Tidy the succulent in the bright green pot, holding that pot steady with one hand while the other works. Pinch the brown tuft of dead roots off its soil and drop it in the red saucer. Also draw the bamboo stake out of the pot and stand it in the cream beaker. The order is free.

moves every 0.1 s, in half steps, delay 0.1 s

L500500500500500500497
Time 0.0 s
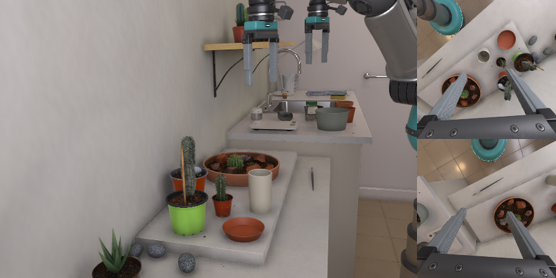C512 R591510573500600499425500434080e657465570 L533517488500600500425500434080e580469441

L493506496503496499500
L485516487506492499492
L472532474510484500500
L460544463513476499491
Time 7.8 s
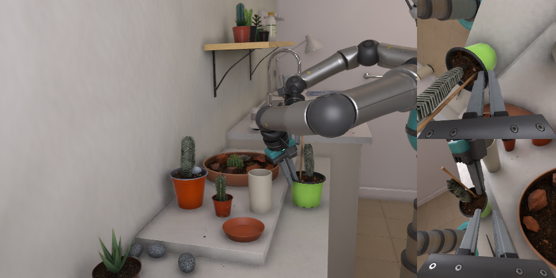C512 R566572543483573433430539560022e638503583 L562595518536589529415544472007e561528437

hold
hold
hold
L498498499500500500500
hold
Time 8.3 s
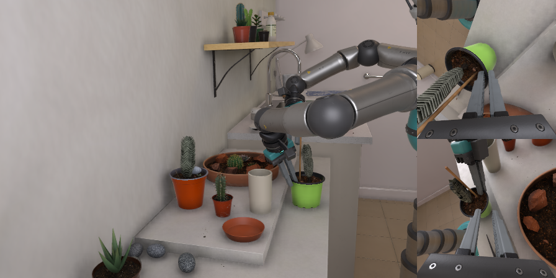C512 R566572543483573433430539560022e638503583 L561595518537588529415545472007e561529437

hold
hold
hold
hold
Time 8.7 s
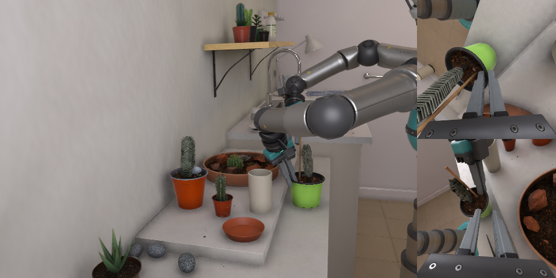C512 R566572543483573433430539560022e638503583 L561595518537588529415545472007e561529437

hold
hold
hold
L500500500500500500505
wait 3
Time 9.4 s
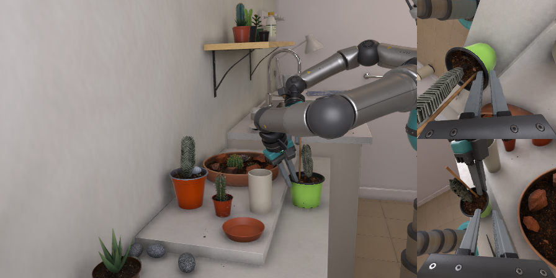C512 R566572543483573433430539560022e638503583 L561595518537588529415545472012e561529437

L498500499500500500508
L497494498
L493482496
L487456494
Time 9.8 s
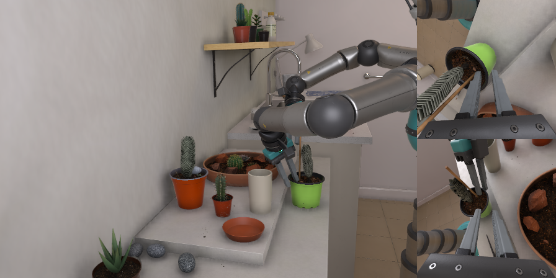C512 R566572543483573433430539560022e638503583 L560593517537588529415545472020e561528437

L483430493
L483410493
L486402493
L486398493
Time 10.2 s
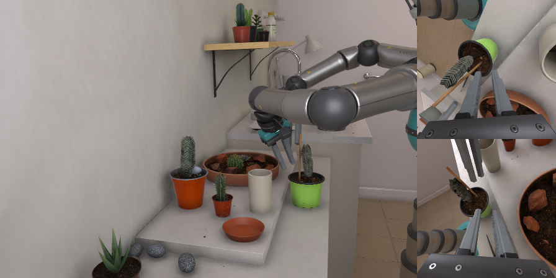C512 R566572543483573433430539560022e638503583 L556575516536588529415544472020e561523436

L492400494499502502500
L501408498494510508500
R498504496 L514424505489518519500
R494514484500502500500 L533460512481528531500
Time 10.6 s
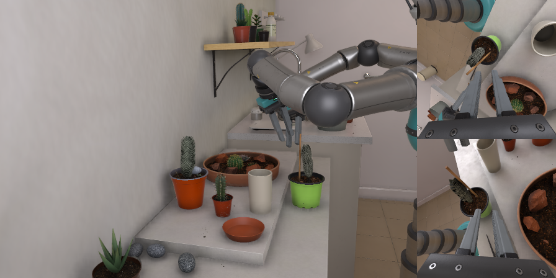C512 R565572543483573433430539560022e638503583 L556555515531592523410536476020e558524442

R488528468 L543488515477534540500e469508574
R482542452500504500500 L543500515479534539500e475492565
R478546444 L535500512482528534500e481484557
R481538453502504501500 L525500510487520523500e487482544
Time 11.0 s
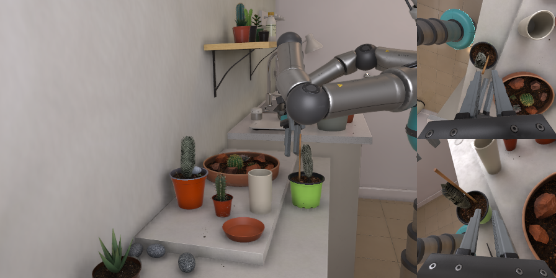C512 R563579535482573433432539561022e635507580 L564553518509599505401509494020e553525453

R489528470 L517500507491512513500e491488530
R496512485 Le497492515
L502500501500502500500
hold
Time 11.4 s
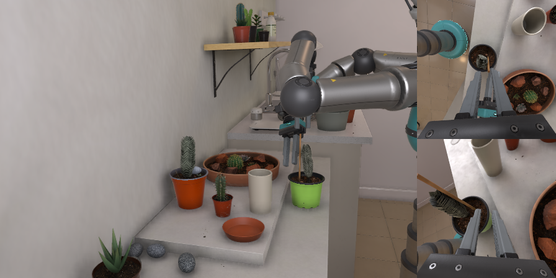C512 R560584529481573434432539563022e632510577 L567553519500600499400500501020e551522460

hold
R498512496 L497514501e502496489
R496522492497502501500e496524499 L493526503e504494481
R496528488e499532502 L493532503e504494483
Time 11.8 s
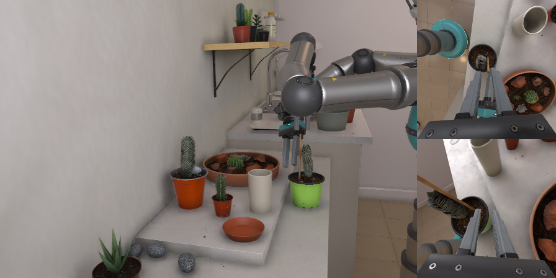C512 R560586528480572434433539563022e631512576 L567556519500600500400500502020e552521458

R500528490e501532503 L496532502e504500483
R503524492e501522503 L498530499e503502485
R503518495e503510502 L499526497
R504510498 L500514500
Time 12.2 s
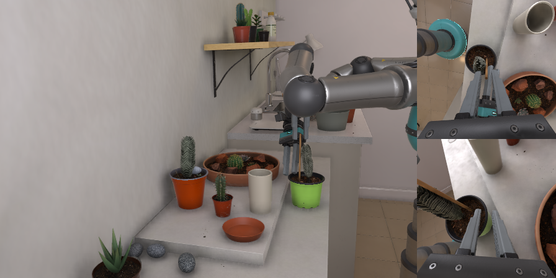C512 R560591527480572434433539563022e631517577 L566562519500600500400500502020e552521456

hold
hold
R500500500500500500495 L500500500500500500495
hold
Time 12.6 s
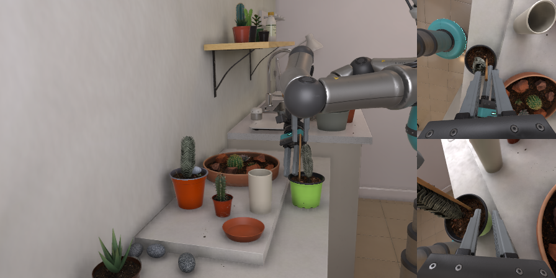C512 R560592526480572434433539563021e631517577 L566563520500600500400500502020e552521456

R500500500500500500495 L500500500500500500495
hold
R500500500500500500497 L500500500500500500497
hold
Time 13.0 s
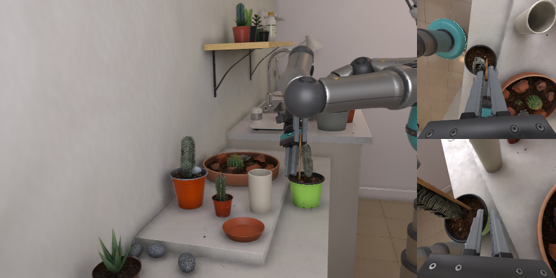C512 R560592526480572434433539563009e631517577 L566563520500600500400500502005e552521456

R500500500500500500497 L500500500500500500497
hold
hold
hold
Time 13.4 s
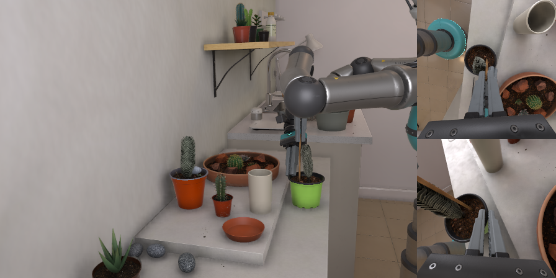C512 R561592526480572433433539563006e631517577 L566563520500600500400500502004e552521456

hold
L500500500500500500505
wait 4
R498506499 L500498500
R498512499 L500496500
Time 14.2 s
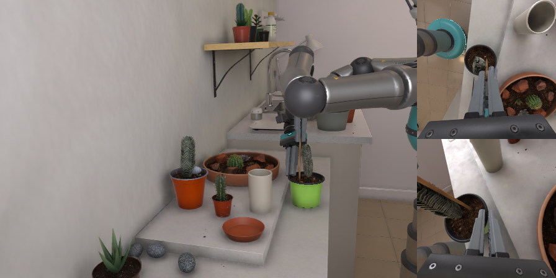C512 R560592526480572433433539563006e631517577 L566563520500600500400500502004e552521456

R500514500 L500494500
R500516500 L500490500
L500486500
L500486500
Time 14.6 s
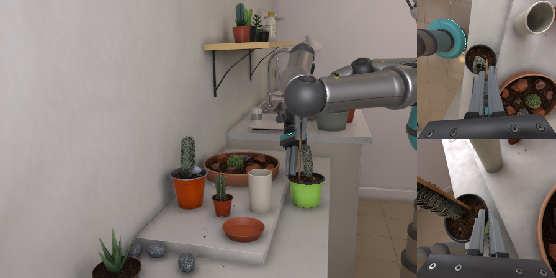C512 R560592526480571433433540562006e631518577 L566561520499600500400499502004e552521456

hold
hold
hold
L498480499
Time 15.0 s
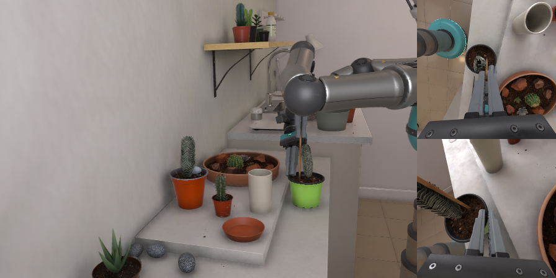C512 R560592526480571433433540562006e631518577 L566560520499600500400499502004e552520456

L497462501
Re497506498 L499448502499500497500e498474511
L499440502e499462509
L497436498501500498500e502454504
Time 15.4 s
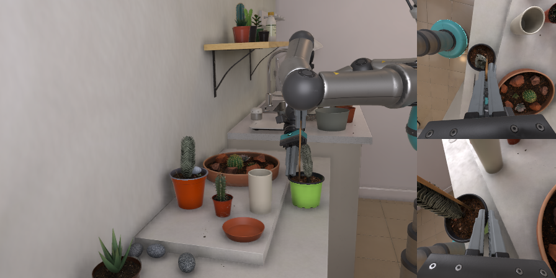C512 R560592527480571433433540562006e632518577 L566550520500600500400500501004e552515459

L490434493502500497500e505456496
L471434483502500494500e509458487
R501512498 L453436470500500493500e512462475
R501510498 L438446460501500491500e518464459
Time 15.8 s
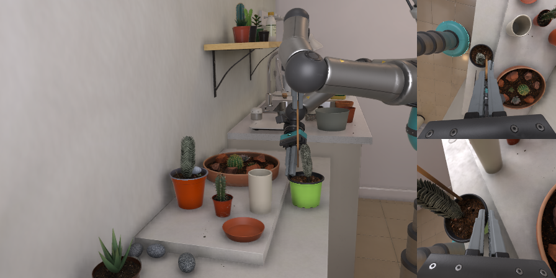C512 R560592527479571433433540562006e632518577 L562537517503600500400503501004e553508457

L428458453504500491500e522462457
R501508498 L422468452504500491500e522464464
L421478453502500489500e520468475
L419486452502500489500e517466485
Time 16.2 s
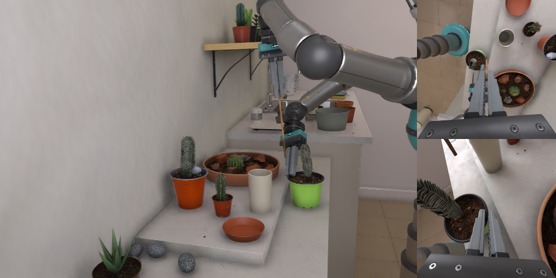C512 R560592526480571433433539563006e631518577 L546528507511599502401511501004e557500449

L418490449502500489500e513468495
L422500452503500492500e507476504
L430510457502500494500e500486510
L448512467e497492512
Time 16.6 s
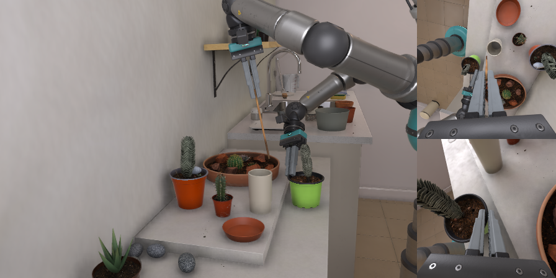C512 R560592526480571433433539563006e631518577 L529526496520598505402520501004e560494447

L464512478498500499500e497496512
R503506499 L482508490
hold
hold
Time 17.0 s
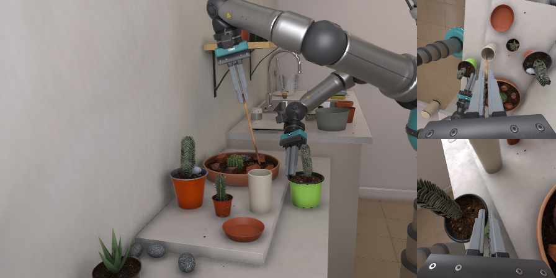C512 R560592526479571433433539563006e632518577 L522528492521598504402521501004e559493449

L500500500
L500504500
L500518500
L499534502
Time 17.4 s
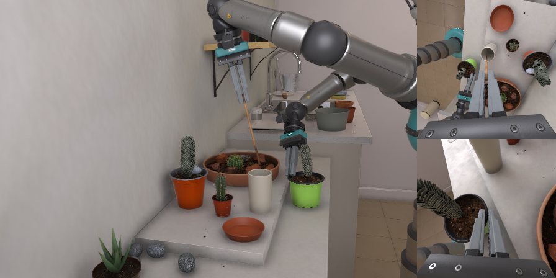C512 R560592526479571433433539563006e632518577 L523529492521598504402521501004e559493449

L502558501
L503576499
L503584499
L502582501
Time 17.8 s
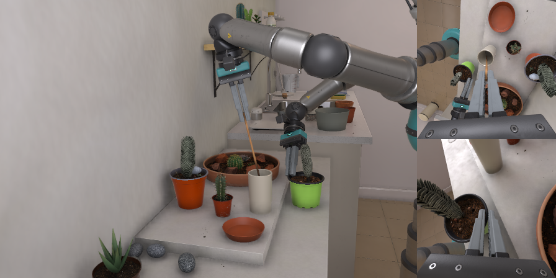C512 R560592526479571433433539563006e632518577 L523542492521598504402521501004e559499445

L502570501e497540486
L500552500e501528488
L501536498e500516493
L500524500
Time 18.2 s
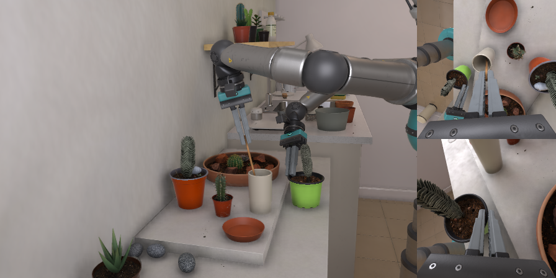C512 R560592526479571433433539563006e632518577 L523557492521598504402521502004e558508442

L500514500
hold
hold
hold
L497500501500502500510
